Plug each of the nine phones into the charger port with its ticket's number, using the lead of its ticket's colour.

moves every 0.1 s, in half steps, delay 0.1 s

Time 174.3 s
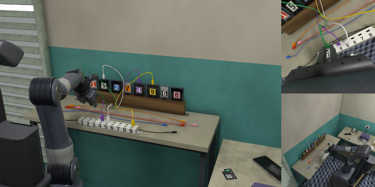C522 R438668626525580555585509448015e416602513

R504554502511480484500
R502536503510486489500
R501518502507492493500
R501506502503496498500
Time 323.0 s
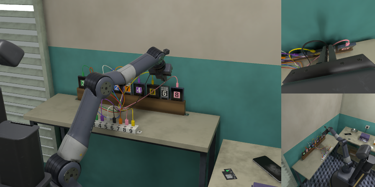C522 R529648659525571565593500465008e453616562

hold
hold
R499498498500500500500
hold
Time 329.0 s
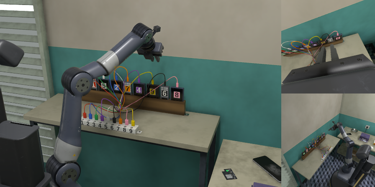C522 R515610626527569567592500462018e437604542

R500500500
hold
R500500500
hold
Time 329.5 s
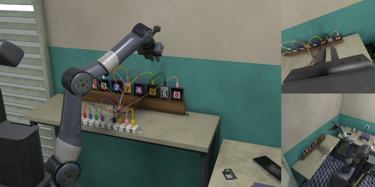C522 R515610626527569567592500462018e437604542

done
